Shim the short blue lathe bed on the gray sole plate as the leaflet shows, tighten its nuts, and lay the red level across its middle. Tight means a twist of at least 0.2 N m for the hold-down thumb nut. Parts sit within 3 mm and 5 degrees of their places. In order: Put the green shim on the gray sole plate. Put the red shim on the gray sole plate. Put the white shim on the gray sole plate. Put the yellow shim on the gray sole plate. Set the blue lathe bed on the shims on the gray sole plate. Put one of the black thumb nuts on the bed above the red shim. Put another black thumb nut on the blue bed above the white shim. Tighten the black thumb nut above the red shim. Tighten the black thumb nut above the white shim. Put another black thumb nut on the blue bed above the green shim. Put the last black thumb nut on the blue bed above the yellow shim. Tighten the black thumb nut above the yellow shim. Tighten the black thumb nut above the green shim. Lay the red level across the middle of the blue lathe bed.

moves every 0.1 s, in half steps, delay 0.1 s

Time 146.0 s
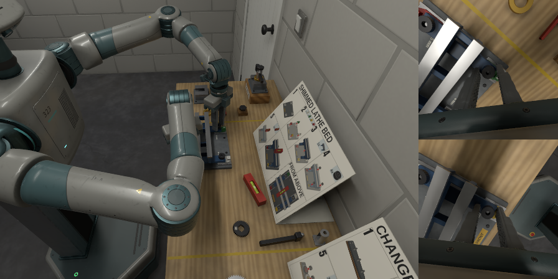C546 R478684400500600499409500459034e480623316 L509684445501600500557500582034e458598511

R498498500500450500500 L498496498500378500500
R498498500500408500500 L498496498500368500500
R498498498500378500500 L498498498500366500500
R498498498500368500500 L498498500500364500500e502490494
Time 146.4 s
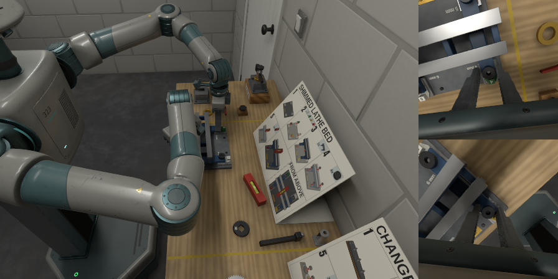C546 R478684400500600499434500425034e480622317 L509683445500600500487500599034e459596510

R498498498500366500500 L498498498500364500500
R498498498500364500500 L498496498500364500500
R498498498500364500500 L498498498498364500500e502490494
R500498500500364500500 L498498500500364500500
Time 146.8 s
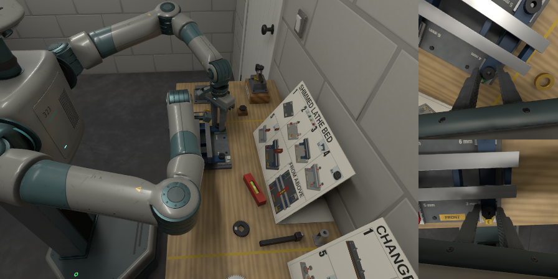C546 R477684400500600499508499400034e481621316 L509683444500600500419500559034e459594510

R500498500500364500500 L498498500500364500500
R498498500500364500500 L498498498500366500500
R498498498500366500500e500488498 L498498498500366500500e502486492
R498498498500366500500 L498498498500366498500
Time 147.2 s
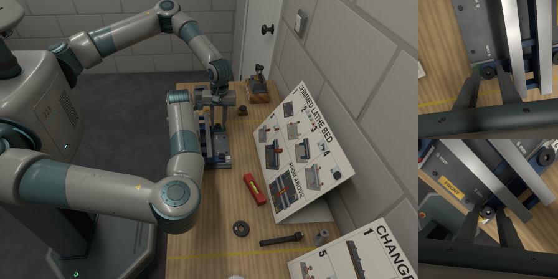C546 R478684400501600499577499437034e481619316 L509684445500600500401500483034e459592509

R498498498500366500500 L498496498500364498500
R498498500500364502500 L498498500500364500500
R498498500500364502500 L498498500498364500500e502488492
R498498500500364500500 L498498500498364500500
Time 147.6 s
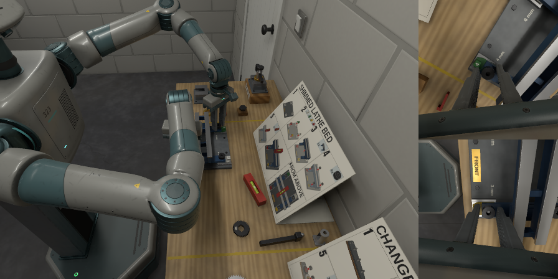C546 R478684400500600500599500511034e481618316 L509683445500600500444500417034e459589508

R498498498500364500500 L498498498500364500500
R498498498500364500500 L498496498500364500500
R498498498498364500500 L498498498500364500500e504482486
R498498498498366500500 L498498500500364500500
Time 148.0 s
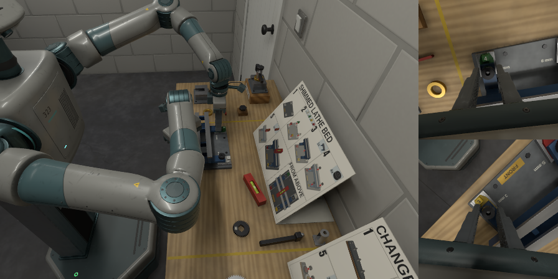C546 R478684400500600500561500580034e481617316 L509683444500600499521499402034e459586507

R498498500500366500500 L498498500500366500500
R498498500500366500500 L498496498500366500500
R498498498500364500500 L498498498500366500500e503478482
R498498498500364500500 L498498498500364500500
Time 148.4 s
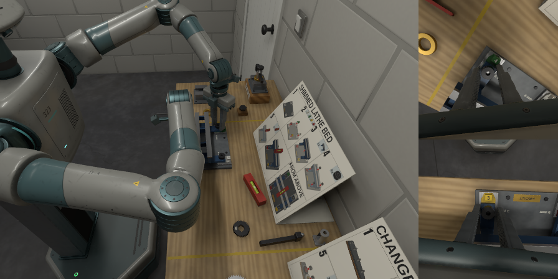C546 R478684400500600500485500599034e481616316 L509683444500600500585500447034e459582505

R498498498500364500500 L498498500500364500500
R498498500500364500500e500492504 L498498500500374500500
R498498500500364500500 L498496500500414500500
R498498500498376500500 L498498498500456500500
